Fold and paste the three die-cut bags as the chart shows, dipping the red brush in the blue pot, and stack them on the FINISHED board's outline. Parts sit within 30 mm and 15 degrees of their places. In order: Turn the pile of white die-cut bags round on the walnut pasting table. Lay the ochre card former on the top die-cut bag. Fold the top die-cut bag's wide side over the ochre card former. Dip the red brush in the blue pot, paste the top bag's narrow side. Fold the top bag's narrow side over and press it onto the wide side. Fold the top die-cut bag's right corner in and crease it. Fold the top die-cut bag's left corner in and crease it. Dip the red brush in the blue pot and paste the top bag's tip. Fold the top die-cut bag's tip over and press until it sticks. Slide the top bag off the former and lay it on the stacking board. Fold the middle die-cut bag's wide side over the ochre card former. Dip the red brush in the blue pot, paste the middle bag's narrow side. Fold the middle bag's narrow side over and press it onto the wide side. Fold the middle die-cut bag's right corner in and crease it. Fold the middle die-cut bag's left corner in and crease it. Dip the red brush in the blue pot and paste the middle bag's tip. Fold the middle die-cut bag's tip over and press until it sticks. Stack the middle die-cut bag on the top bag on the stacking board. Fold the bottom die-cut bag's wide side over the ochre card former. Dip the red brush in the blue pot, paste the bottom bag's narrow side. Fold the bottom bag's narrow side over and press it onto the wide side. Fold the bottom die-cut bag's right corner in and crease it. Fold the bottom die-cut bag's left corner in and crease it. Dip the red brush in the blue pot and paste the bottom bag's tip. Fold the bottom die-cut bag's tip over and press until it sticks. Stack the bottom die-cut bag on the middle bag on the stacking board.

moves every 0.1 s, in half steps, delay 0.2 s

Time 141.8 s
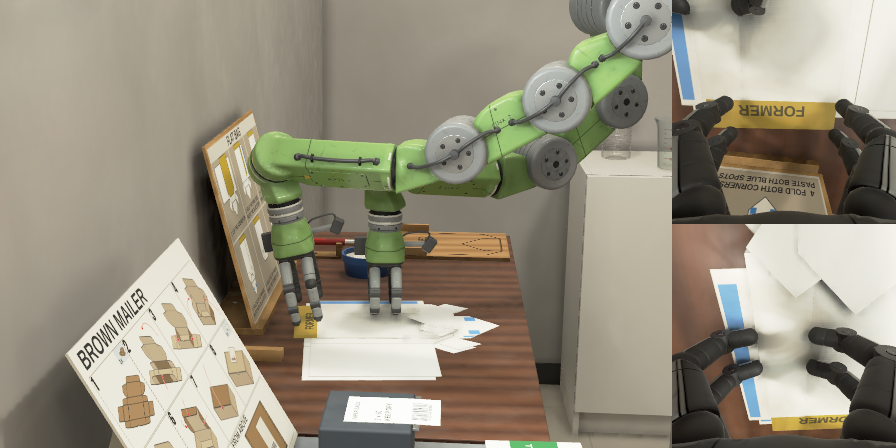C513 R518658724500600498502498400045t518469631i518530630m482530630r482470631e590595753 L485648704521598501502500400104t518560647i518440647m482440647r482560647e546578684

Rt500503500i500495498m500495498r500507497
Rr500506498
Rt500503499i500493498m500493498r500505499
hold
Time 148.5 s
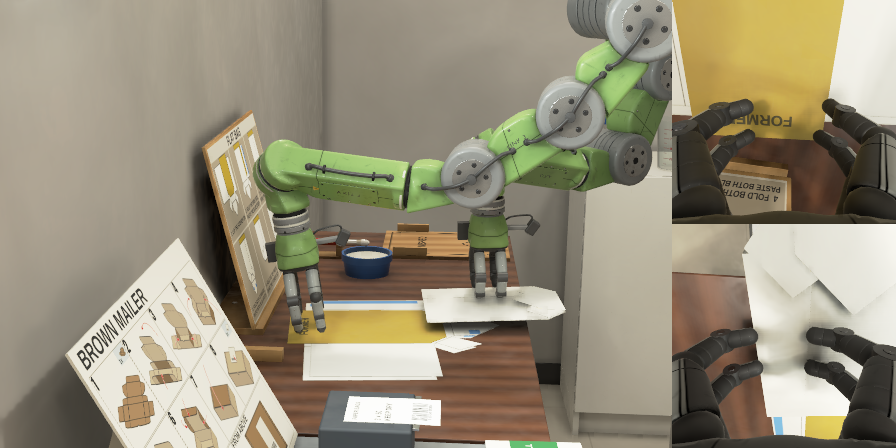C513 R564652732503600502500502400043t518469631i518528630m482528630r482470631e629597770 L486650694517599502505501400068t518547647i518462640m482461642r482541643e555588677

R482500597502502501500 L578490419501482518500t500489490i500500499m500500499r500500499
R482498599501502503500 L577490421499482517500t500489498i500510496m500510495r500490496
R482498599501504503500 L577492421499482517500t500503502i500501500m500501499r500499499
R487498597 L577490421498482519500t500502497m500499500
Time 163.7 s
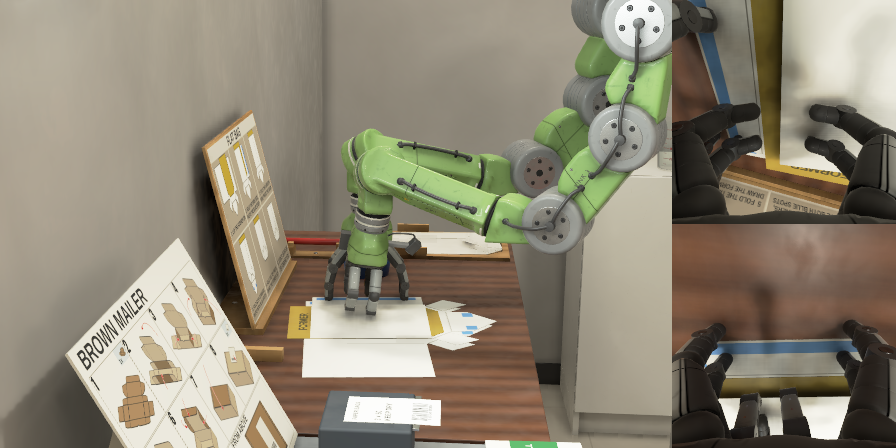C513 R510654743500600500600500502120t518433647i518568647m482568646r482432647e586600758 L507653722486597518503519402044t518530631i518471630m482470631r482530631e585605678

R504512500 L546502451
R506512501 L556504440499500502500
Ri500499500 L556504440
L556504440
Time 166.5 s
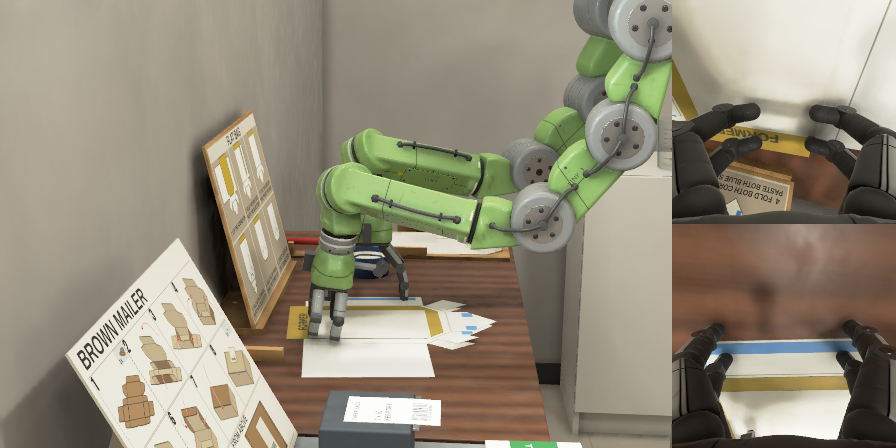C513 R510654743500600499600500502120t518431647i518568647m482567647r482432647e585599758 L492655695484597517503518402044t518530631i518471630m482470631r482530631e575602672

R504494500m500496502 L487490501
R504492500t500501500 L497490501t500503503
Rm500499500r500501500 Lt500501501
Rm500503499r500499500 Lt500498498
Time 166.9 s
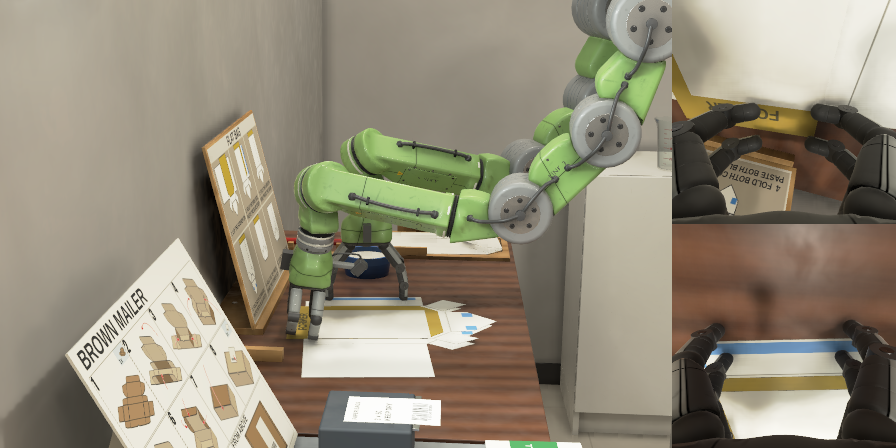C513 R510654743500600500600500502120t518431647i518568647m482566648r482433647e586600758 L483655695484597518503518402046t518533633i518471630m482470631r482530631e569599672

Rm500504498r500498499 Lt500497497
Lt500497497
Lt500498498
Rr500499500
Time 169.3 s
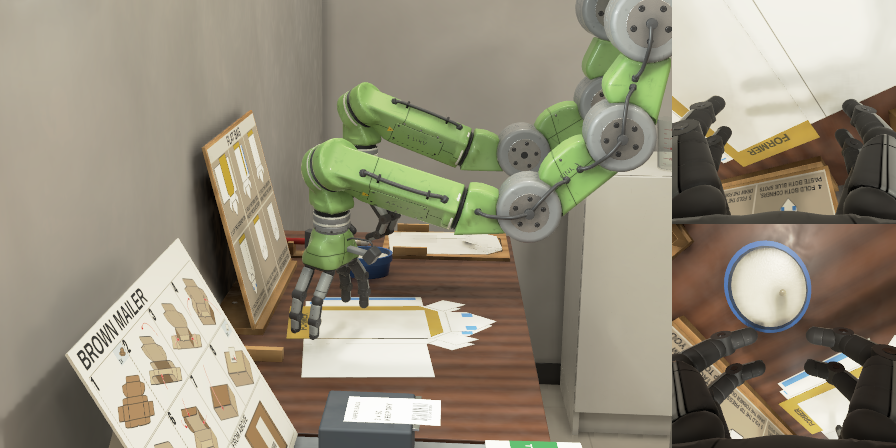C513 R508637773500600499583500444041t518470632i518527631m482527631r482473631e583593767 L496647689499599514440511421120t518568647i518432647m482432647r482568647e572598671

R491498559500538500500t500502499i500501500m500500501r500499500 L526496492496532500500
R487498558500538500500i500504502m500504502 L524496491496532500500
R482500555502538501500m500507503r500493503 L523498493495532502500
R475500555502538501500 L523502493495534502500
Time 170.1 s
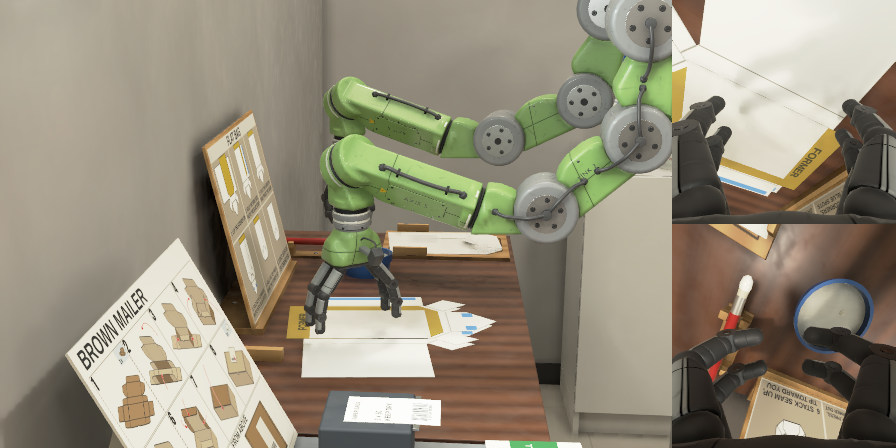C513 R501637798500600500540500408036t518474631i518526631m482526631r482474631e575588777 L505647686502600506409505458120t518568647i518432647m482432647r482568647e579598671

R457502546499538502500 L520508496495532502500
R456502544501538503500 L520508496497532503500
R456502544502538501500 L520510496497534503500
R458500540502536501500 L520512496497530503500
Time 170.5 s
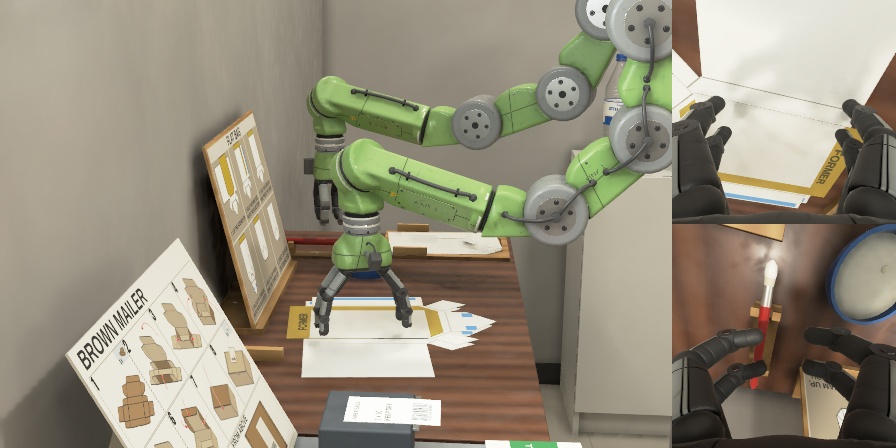C513 R491638808501600499512499401036t518474631i518526631m482526631r482474631e565582783 L509649685502600502402502480120t518568647i518432647m482432647r482568647e583599671

R474500523501522503500 L512514497499518502500
R492498507 L505518498
L503518499
L503514499
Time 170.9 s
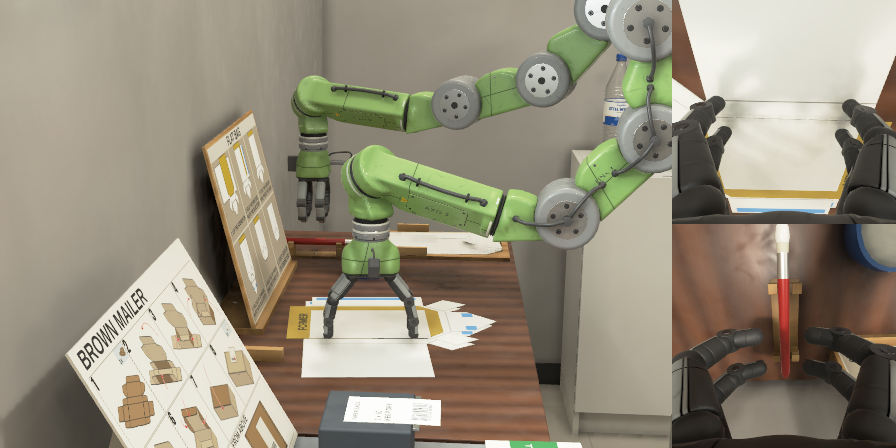C513 R484639815501600499491499400036t518474631i518526631m482526631r482474631e557573788 L512652685500600500400500498120t518568647i518432647m482432647r482568647e587600671

hold
hold
hold
hold
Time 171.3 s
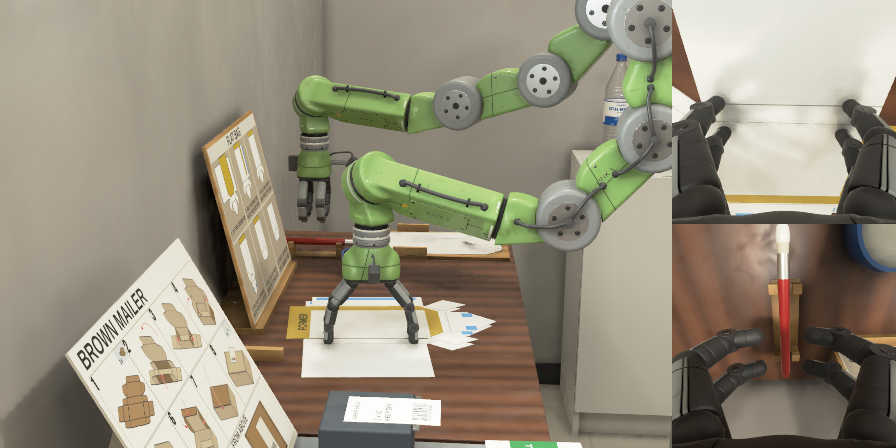C513 R484638815500600500492500400036t518474631i518526631m482526631r482474631e557574788 L512654685500600501400500498120t518568647i518432647m482432647r482568647e587601671

L503506499498500499500r500500499
Lm500501500
R502498496
hold
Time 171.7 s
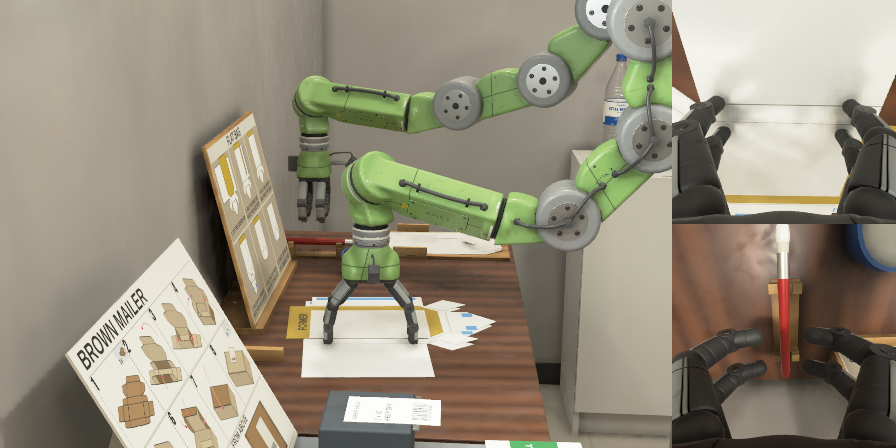C513 R484638815500600500492500400036t518474631i518526631m482526631r482474631e557574788 L511654685500600500400500498120t518568647i518432647m482431646r482568646e587601671

hold
hold
R503518499t500506500i500495500m500495500r500505500 Lm500502501r500500501
R504538500
R507548499i500495500m500495500r500505500
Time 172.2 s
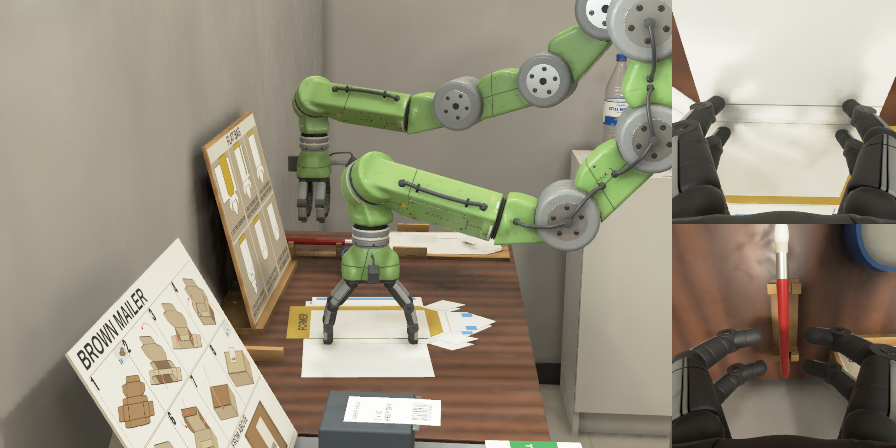C513 R484639815500600500492500400036t518474631i518526631m482526631r482474631e557574788 L511654685500600500400500498120t518568647i518432647m482431646r482568646e587601671

R505548498t500502500i500495500m500495500r500505500
R503540497i500495500m500495500r500505500
R503528499t500502500i500495500m500495500r500505500 Lm500502501
R503516499t500503500i500495500m500495500r500505500 Lm500503501
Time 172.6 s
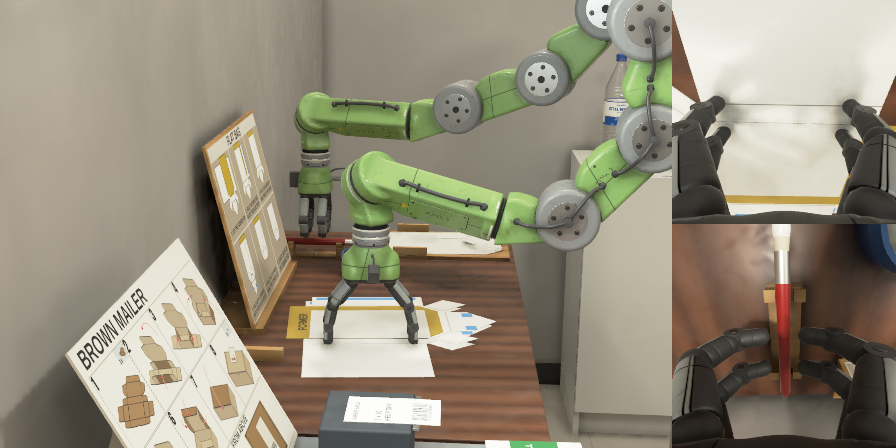C513 R485648815500600499492499400024t518480631i518520631m482520631r482480631e557576788 L511654685500600500400500498120t518568647i518432647m482431646r482568647e587601671

Rt500504500i500495500m500495500r500505500
Rt500504500i500495500m500495500r500505500
Rt500504500i500499500m500499500r500505500
Rt500504500r500500499
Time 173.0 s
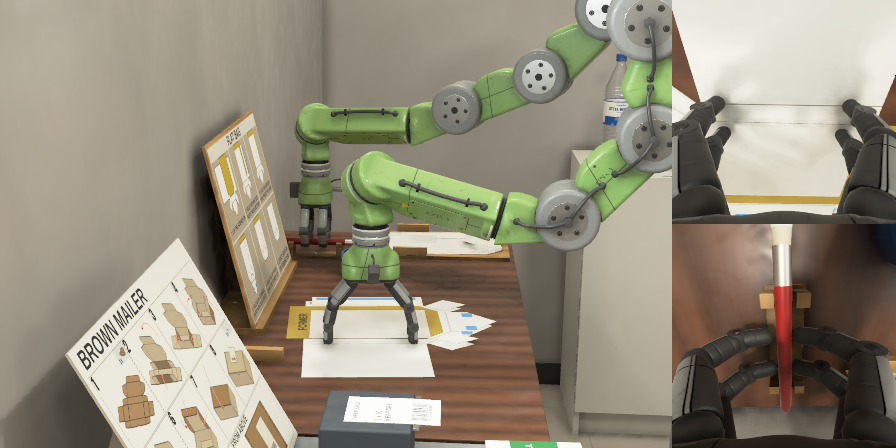C513 R485652815500600499492499400015t518483631i518515631m482514631r482486631e556576788 L511654685500600500400500498120t518568647i518432647m482431647r482568647e587601671

Rt500504500m500501499r500500499
Rt500501499i500495498m500495498r500504498
Rt500504496i500489494m500489494r500511495
Rt500508494i500483490m500483491r500516491
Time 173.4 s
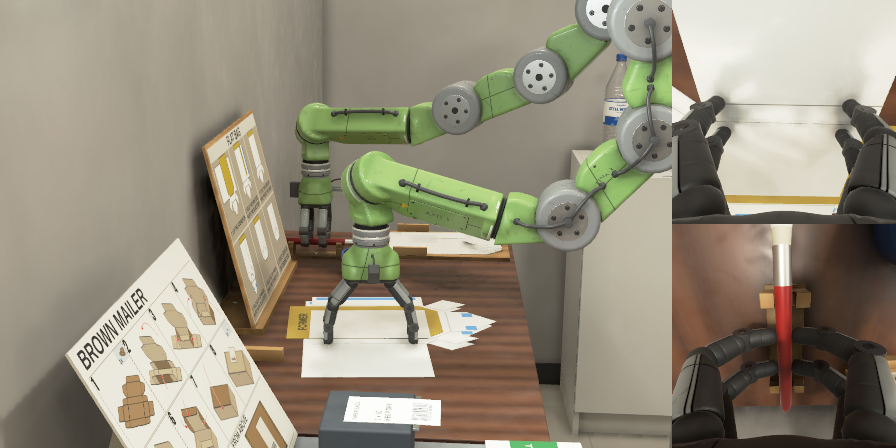C513 R485652815500600500492500400011t518487631i518515632m482515631r482486631e556576788 L511654685500600500400500498120t518568647i518432647m482432647r482568647e587601671

Rt500509494i500483490m500483490r500517490 Lm500503501
R503494499
R504476500502500501500 Lm500504501
R508456497502500505500
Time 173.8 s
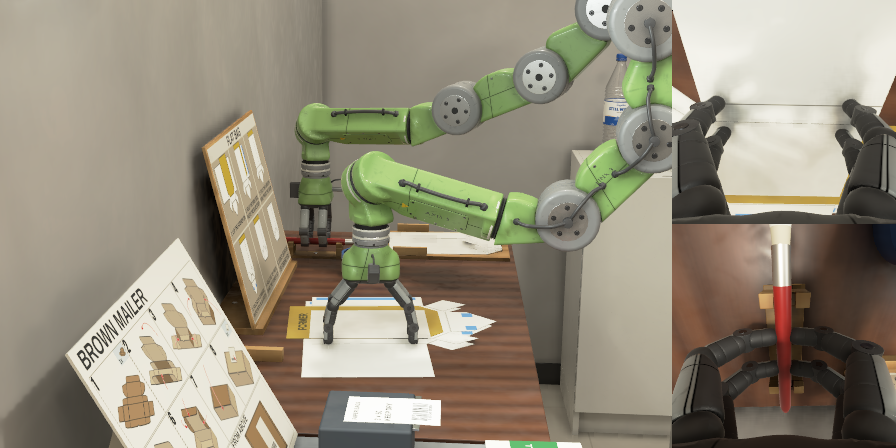C513 R485652815500600500492500400008t518488630i518512630m482512630r482488630e556576788 L511654685500600500400500498120t518568647i518432647m482432647r482568647e587601671

R518436490502502516500
R527424484504504526500
R524434471506508531500
R514454460507512534500
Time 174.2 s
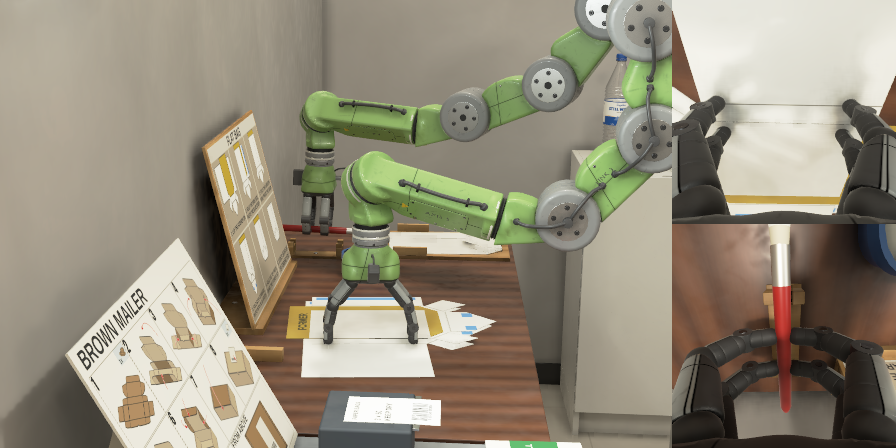C513 R486644814494600501491500400008t518488630i518512630m482512630r482488630e562581786 L511654685500600500400500498120t518568647i518432647m482432646r482568647e587601671

R508468453507514534500e566554462 Lr500499500e497498501
R509472451507514534500e534530478 Le500508500
R511474450507514534500
R514474449508514536500
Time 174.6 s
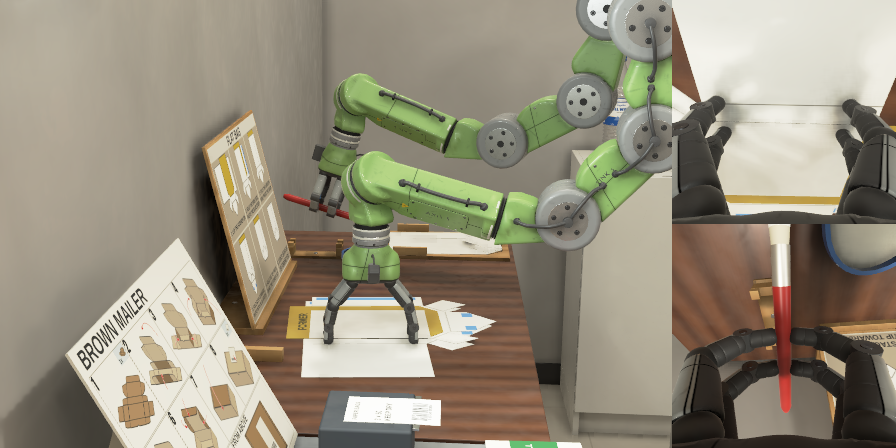C513 R489633807470595508483503402008t518488630i518512630m482512630r482488630e578592779 L512654685500600500400500498120t518568647i518432647m482432646r482569646e587601671

R519474449510514537500
R519474449509514535500 Lr500499501
R519482454507514534500
R519494458506512531500
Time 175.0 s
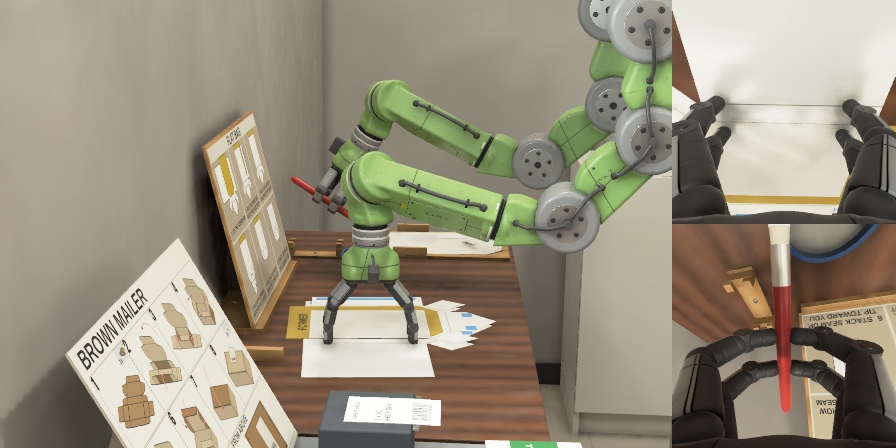C513 R491626797449584517472502404008t518488630i518512630m482512630r482488630e594600770 L511654685500600500400500498120t518568647i518432647m482432646r482568646e587602671

R512520473504508520500
R504542486 Lr500498500
R502542496
R501526498
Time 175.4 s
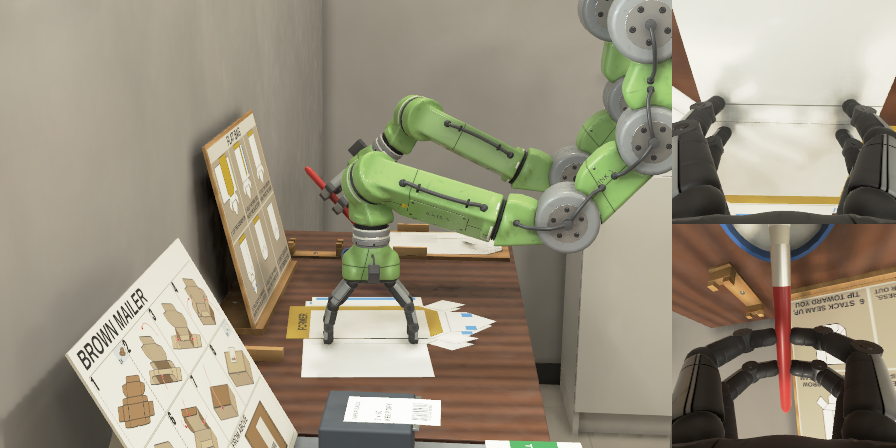C513 R494625789434571526463500407008t518488630i518512630m482512630r482488630e608604766 L512654685500600500400500498120t518568647i518432647m482432646r482569647e586602671

R505510498
R505498498
R503472497 Lr500498501
R502448490501498503500e491500500 Le500500500
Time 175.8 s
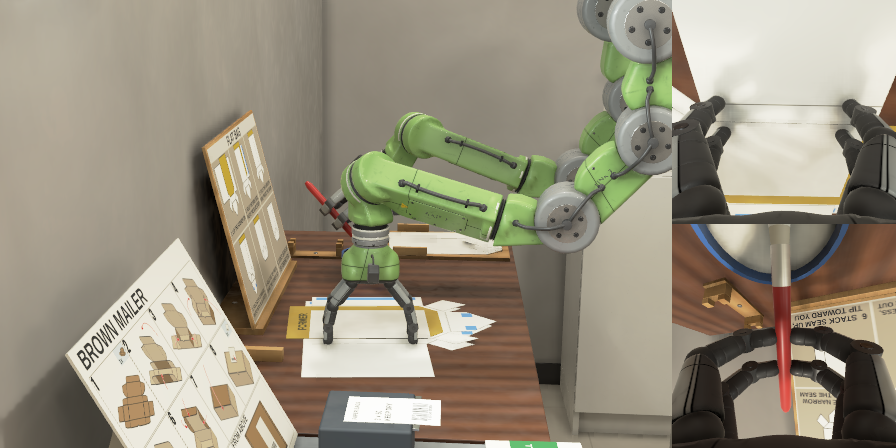C513 R494631789434571526463500407008t518488630i518512630m482512630r482488630e610605765 L511654685500600500400500498120t518568647i518432647m482432646r482568646e586602671

R519452458502492510500
R536472426503486517500
R539488423503486517500 Lm500505502
R532494438504490515500
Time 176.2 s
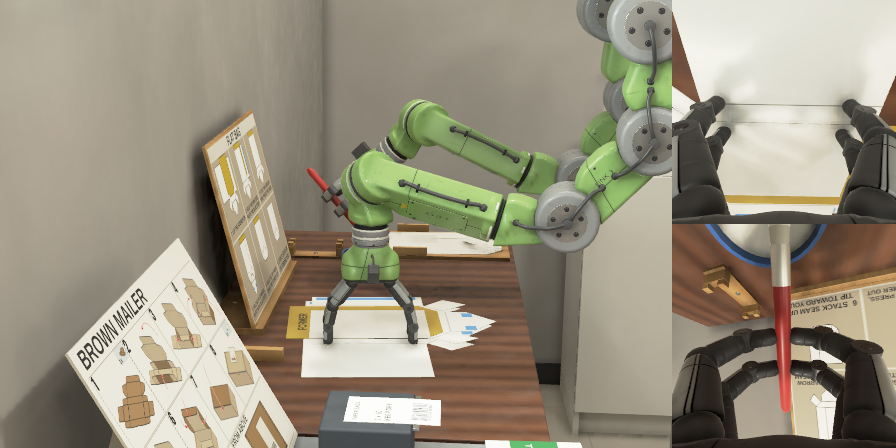C513 R496624785432569525465500406008t518488630i518512630m482512630r482488630e612606765 L511654685500600500400500498120t518568647i518432647m482432646r482568646e587602671

R528498447503490512500
R527498449503490512500
R527498449503490512500 Lm500504501
R528498447501490512500 Lr500498501
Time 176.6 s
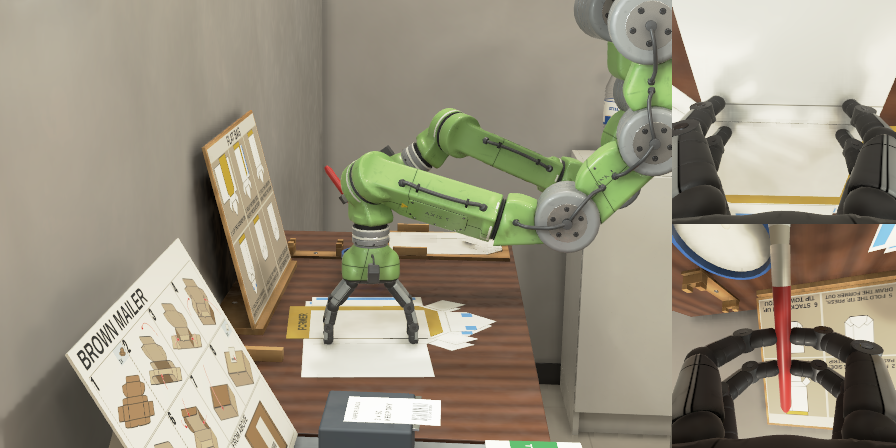C513 R503622770422560521474499404008t518488630i518512630m482512630r482488630e625607765 L511654685500600500400500498120t518568647i518432647m482432647r482568646e586602671

R527496449501490512500
R531498446503490512500
R541500429503488517500
R547502416504484521500
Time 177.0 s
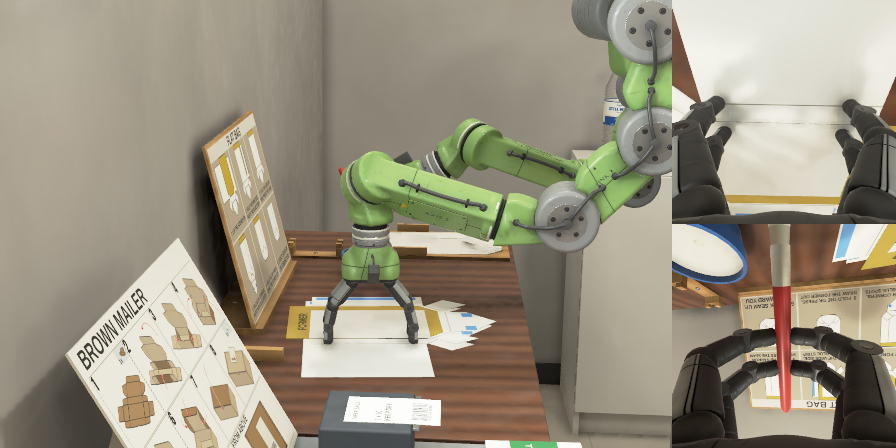C513 R508621759416552516481499402008t518488630i518512630m482512630r482488630e633606768 L511654685500600500400500498120t518568647i518432647m482432647r482568647e586602671

R540516430503486517500
R525532454502492510500
R512546479502496505500 Lr500497501
R503552493
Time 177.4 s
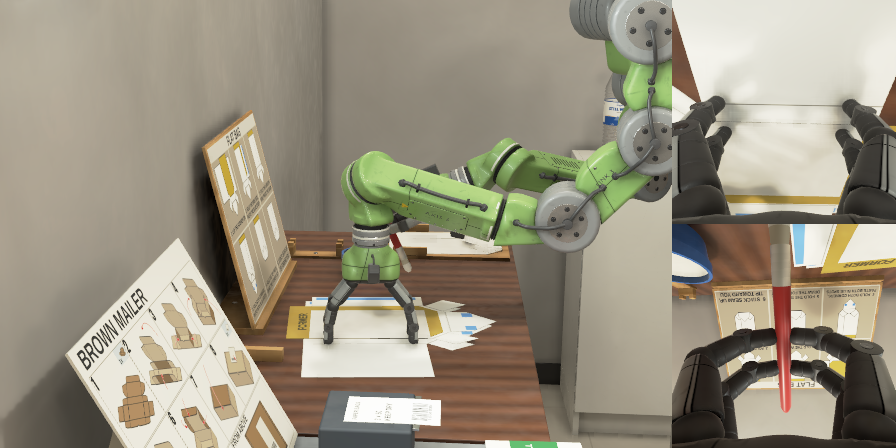C513 R517622744409541509490500401008t518488630i518512630m482512630r482488630e640606776 L512654685500600500400500498120t518568647i518432647m482432647r482568647e586602671

R500542500
R497526501
R482512501
R466502498
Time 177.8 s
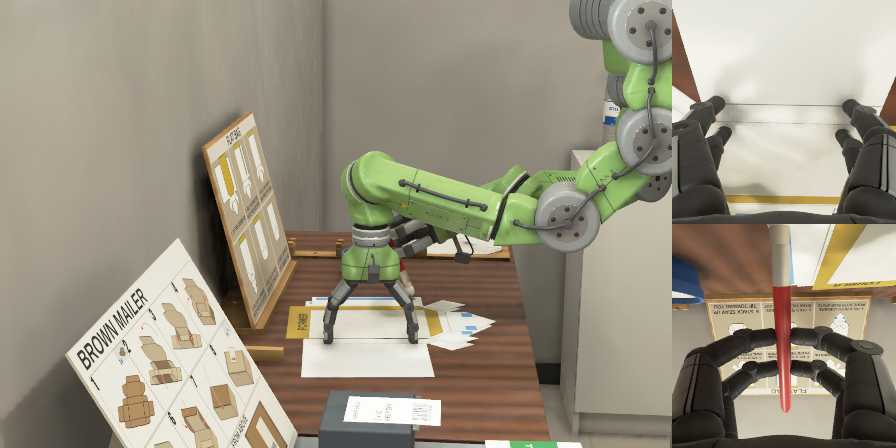C513 R518631741408539508491500400008t518488630i518512630m482512630r482488630e640606778 L511654685500600500400500498120t518568647i518432647m482432647r482568647e586602671

R457498498
R457500498
R456500500
R456498500
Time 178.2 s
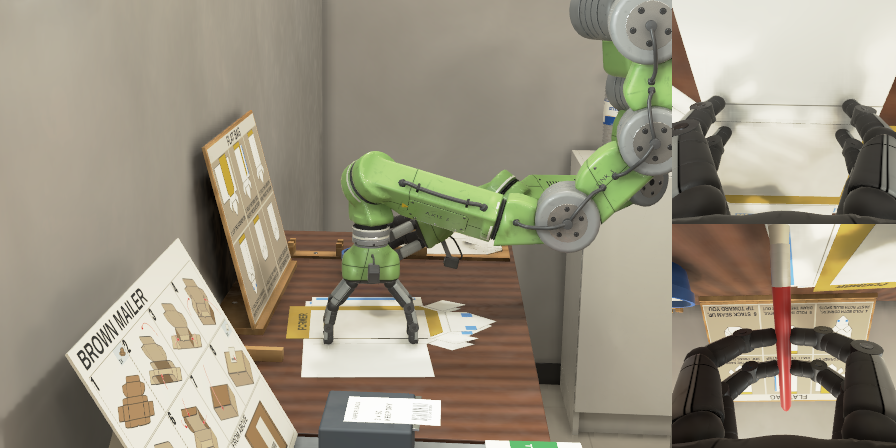C513 R512633741408539508492500400008t518488629i518512630m482512630r482488630e636608774 L512654685500600500400500498120t518568647i518432647m482432647r482568647e586602671

R455498497
R457500498 Lm500503501
R457500498
R456500500 Lr500496501
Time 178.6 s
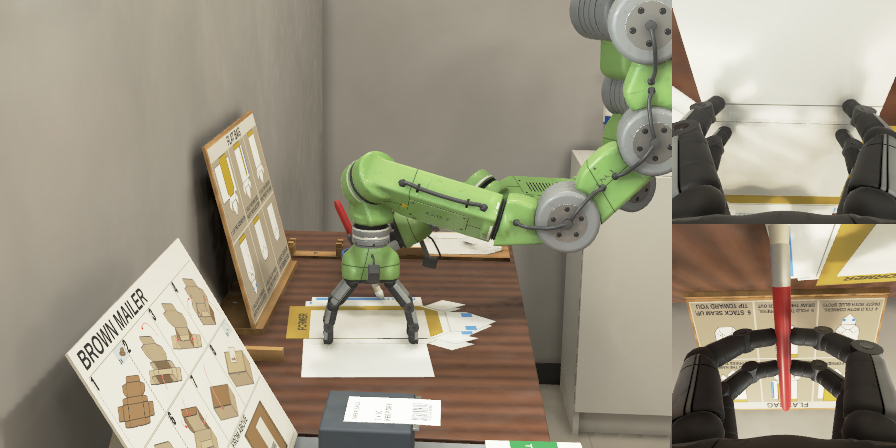C513 R502633741408539508492500400008t518488629i518512630m482512630r482488630e629609769 L511654685500600500400500498120t518568647i518432647m482432647r482568647e586602671

R456498500
R457498498
R457498498
R457500498
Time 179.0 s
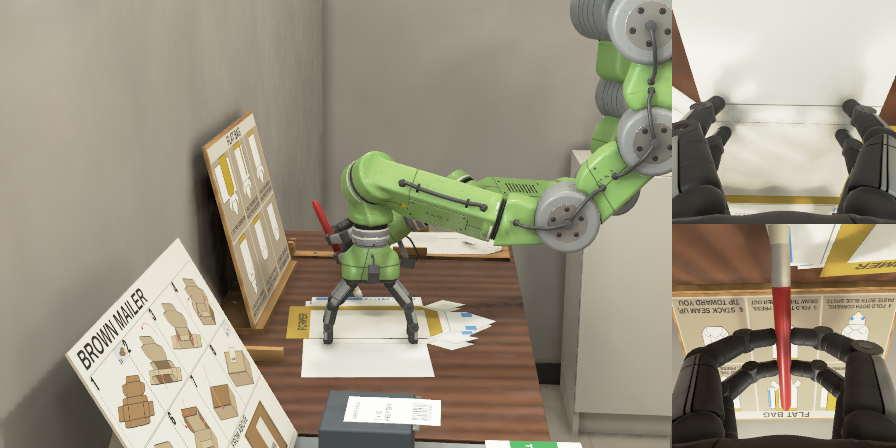C513 R492633741408539508492500400008t518488629i518512630m482512630r482488630e621610765 L511654685500600500400500498120t518568647i518432647m482432647r482568647e586602671

R457500498 Lm500504501r500497501
R457500498
R457498498i500485492
R461496500
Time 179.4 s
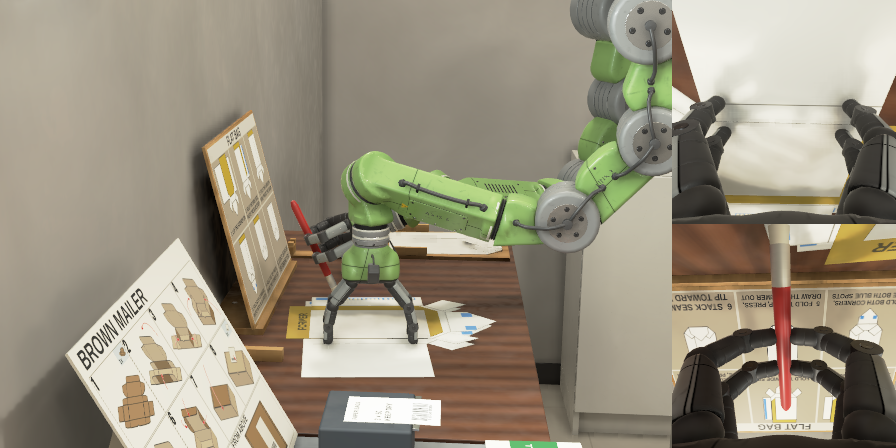C513 R483633741408539508491500400008t518488629i518512630m482512630r482488630e613609762 L511654685500600500400500498120t518568647i518432647m482432647r482568647e586602671

R477478503
R501460507
R528450521
R546452538
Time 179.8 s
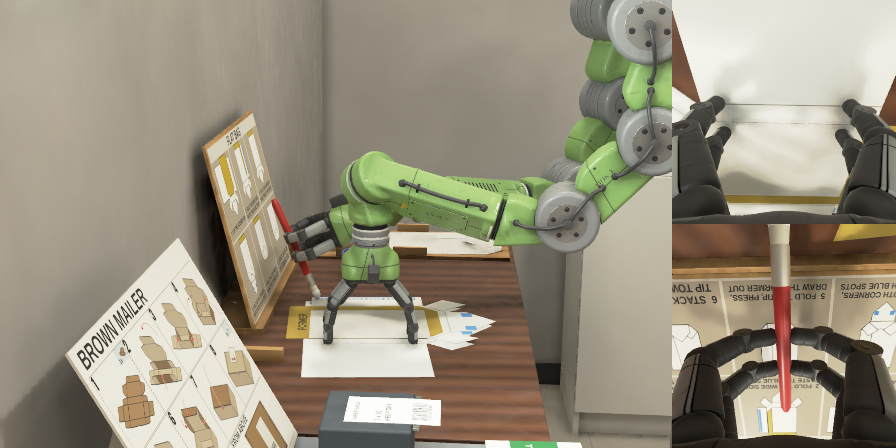C513 R475631741408539508491500400008t518488630i518512630m482512630r482488630e606608760 L511654685500600500400500498120t518568647i518432647m482432646r482568647e587602671

R555452549
R554456546
R533472528
R511490509
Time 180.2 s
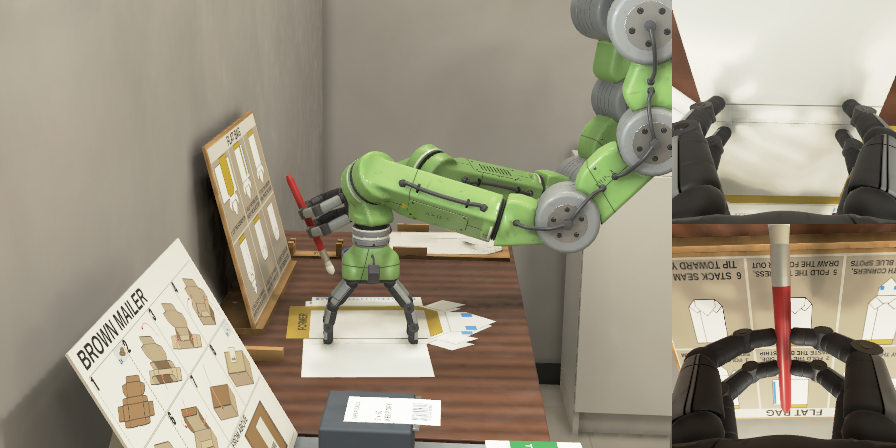C513 R483621748408539508492500400008t518488630i518512630m482512630r482488630e614608763 L511654685500600500400500498120t518568647i518432647m482432646r482568647e587602671

hold
hold
hold
hold
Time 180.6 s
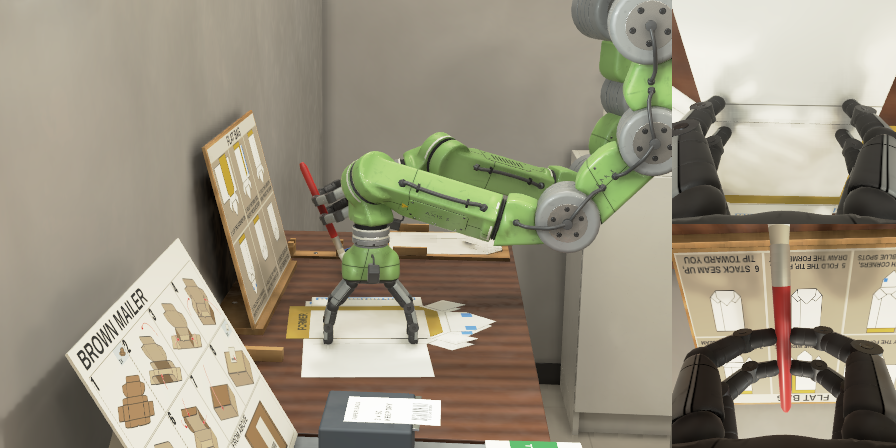C513 R487618751408539508492500400008t518488630i518512630m482512630r482488630e618608764 L511654685500600500400500498120t518568647i518432647m482432646r482568647e586602671

R502500501
hold
R502500501 Lm500504502
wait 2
R506502527498500486500
R512504551496500470500 Lm500504501
R516506562497500463500 Lr500497500
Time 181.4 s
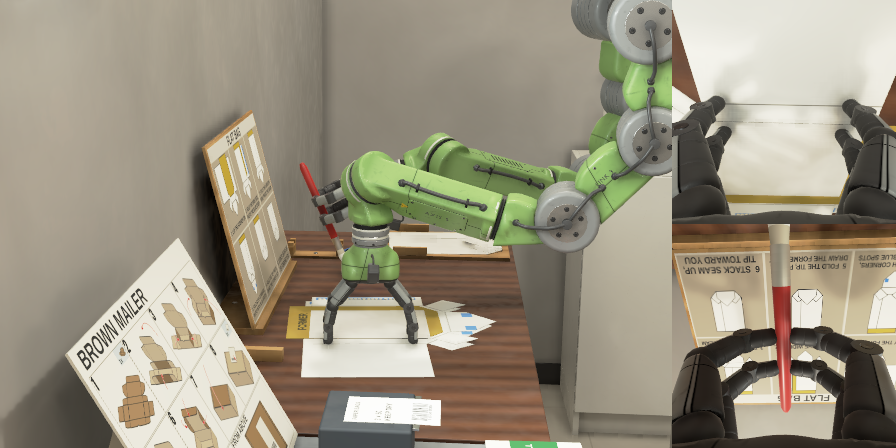C513 R487618751408539508492500400008t518488630i518512630m482512630r482488630e618608764 L511654685500600500400500498120t518568647i518432647m482432647r482568647e586602671

R517510560499500464500
R517512560499500464500
R519512561497500463500 Lr500497501
R518514563497500463500
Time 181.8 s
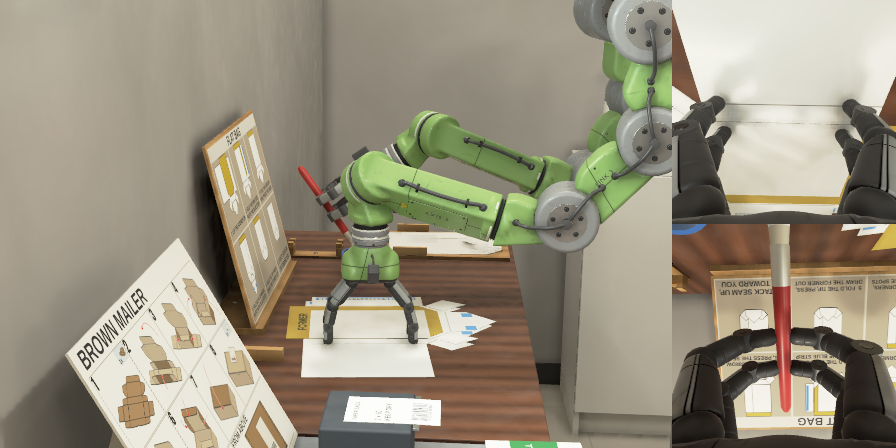C513 R490620763420559507492500400008t518488630i518512630m482512630r482488630e614605764 L511654685500600500400500498120t518568647i518432647m482432647r482568646e586602671

R516518562497500463500
R509522563499502464500
R502524564499502464500 Lm500504501
R492526567499500464500 Lr500497502
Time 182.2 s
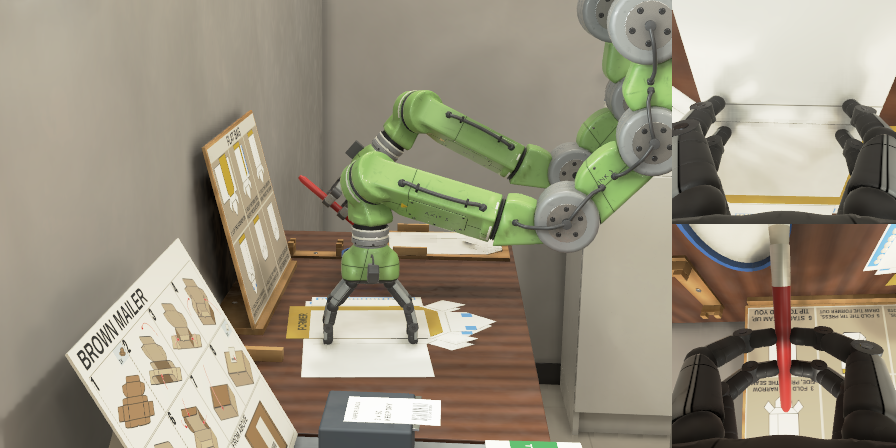C513 R494624775435576505492500400008t518488630i518512630m482512630r482488630e605602766 L511654685500600500400500498120t518568647i518432647m482432647r482568646e586602671

R487528569497500463500
R479532572497500463500
R472534571499500464500
R470536572499500464500
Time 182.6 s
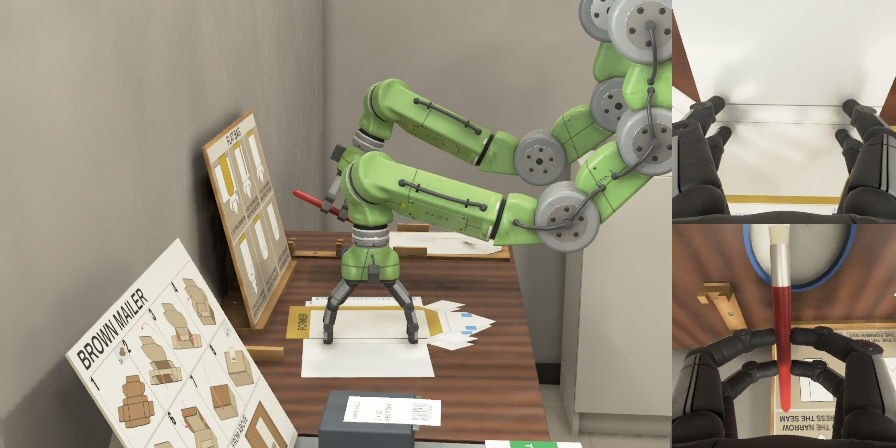C513 R493631791460592503492500400008t518488630i518512630m482512630r482488630e590596772 L511654685500600500400500498120t518568647i518432647m482432647r482568647e586602671

R471536570499502464500
R474538567500502467500
R479542556500500471500
R488544536499500482500
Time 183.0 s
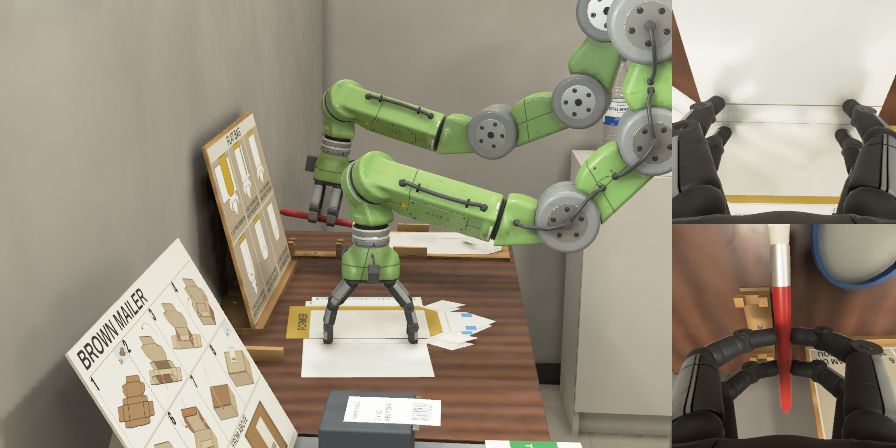C513 R488639806486599501492499400008t518488630i518512630m482512630r482488630e569584781 L511654685500600500400500498120t518568647i518432647m482432647r482568647e587602671

R496542514 Lm500504501r500497500
R501538503
R501528498
R501514498
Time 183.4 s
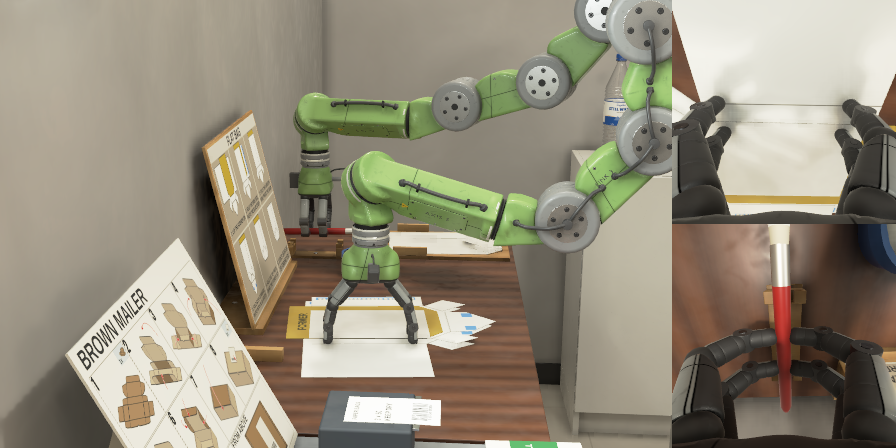C513 R485648815501600499492499400008t518488630i518512630m482512630r482488630e556574788 L511654685500600500400500498120t518568647i518432647m482432647r482568647e587602671

Lr500497501
hold
hold
Rt500504498i500492497m500491496r500509496
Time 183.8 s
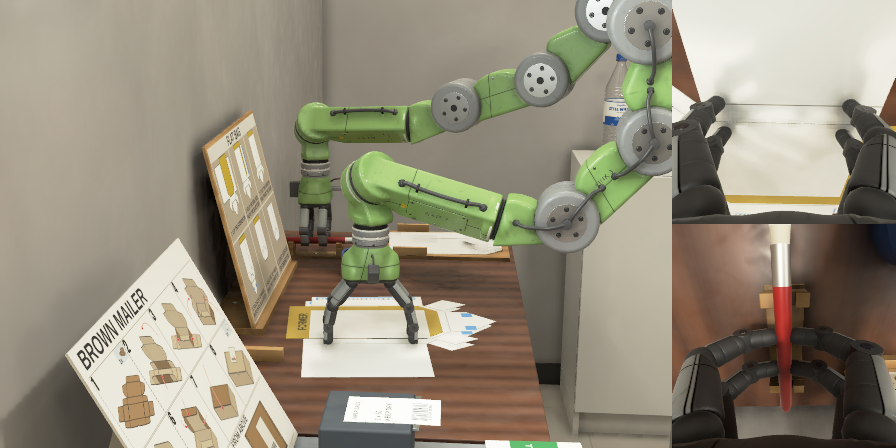C513 R485652815500600500491500400008t518488629i518512630m482512630r482488630e556575788 L511654685500600500400500498120t518568647i518432647m482432647r482568646e587602671

Rt500500501i500499500m500499500r500501500
Rt500499500i500501500m500501500r500499500
Rt500498499i500501499m500501499
Rt500498499i500501499m500501499r500498499
R501496498t500497499i500501499m500502499r500497499
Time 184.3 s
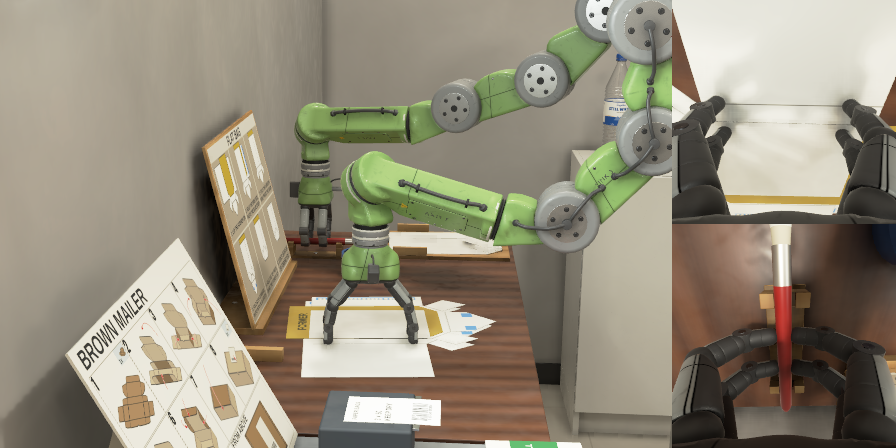C513 R485652815500600500491500400011t518487630i518514631m482514631r482487631e556575788 L511654685500600500400500498120t518568647i518432647m482432647r482568646e587602671

R501482498t500492501i500508500m500508500r500490500 Lr500497502
R503464497t500487501i500516499m500515499r500486500
R509442491t500487502i500514500m500513500r500487501 L503504497
R517430481i500508500
